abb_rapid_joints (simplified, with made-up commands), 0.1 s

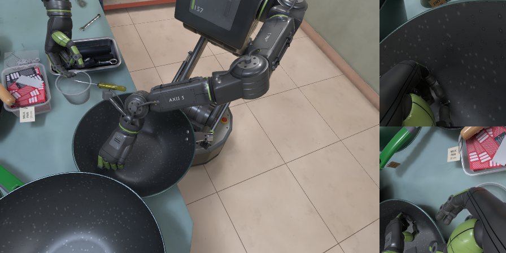R joints 78 66 -70 108 88 -62 123, 523 -209 207, 23 87 -43, 46 -48 -74, 32, tips 15 23 124, 24 70 125, 7 70 125, -10 40 66, -22 39 59. L joints 89 4 -116 64 61 -49 76, 620 -20 7, 0 0 -100, -100 8 0, 6, tips 17 -32 107, 18 -62 108, 6 -44 75, -10 -40 66, -22 -39 60. Torso joints 277. Camera 849 244 750, -53 -15 -83, -48 86 16
T_ROB_R: MoveAbsJ [77.9,66.1,-69.8,108.2,88.3,-62.1,123.0], v10, fine, tool0;
T_ROB_R: g_MoveTo 32.1;
T_ROB_R: Set_thumb [14.6,23.2,124.5];
T_ROB_R: Set_index [23.5,70.2,125.1];
T_ROB_R: Set_middle [6.8,70.4,124.8];
T_ROB_R: Set_ring [-9.8,40.0,65.8];
T_ROB_R: Set_little [-21.5,39.3,59.5];
T_ROB_L: MoveAbsJ [88.8,4.0,-116.1,64.5,60.8,-49.4,75.8], v10, fine, tool0;
T_ROB_L: g_MoveTo 6.0;
T_ROB_L: Set_thumb [17.4,-31.7,106.8];
T_ROB_L: Set_index [18.3,-61.8,108.0];
T_ROB_L: Set_middle [6.0,-43.7,74.6];
T_ROB_L: Set_ring [-10.3,-40.2,66.5];
T_ROB_L: Set_little [-21.7,-38.7,59.6];
Set_torso [276.6];

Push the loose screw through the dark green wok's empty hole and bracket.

T_ROB_R: MoveAbsJ [77.9,66.1,-69.8,108.1,88.3,-62.1,123.0], v10, fine, tool0;
T_ROB_R: g_MoveTo 32.4;
T_ROB_R: Set_thumb [14.7,22.7,124.4];
T_ROB_R: Set_index [23.5,70.5,125.2];
T_ROB_R: Set_middle [6.8,70.8,124.9];
T_ROB_R: Set_ring [-9.9,40.0,65.6];
T_ROB_R: Set_little [-20.9,39.3,58.8];
T_ROB_L: MoveAbsJ [88.4,3.9,-116.1,64.1,60.6,-49.3,75.8], v20, fine, tool0;
T_ROB_L: Set_thumb [17.7,-31.9,106.9];
T_ROB_L: Set_index [18.2,-62.0,108.1];
T_ROB_L: Set_middle [5.9,-44.1,74.2];
T_ROB_L: Set_ring [-10.1,-40.3,66.7];
T_ROB_L: Set_little [-20.7,-38.9,59.8];
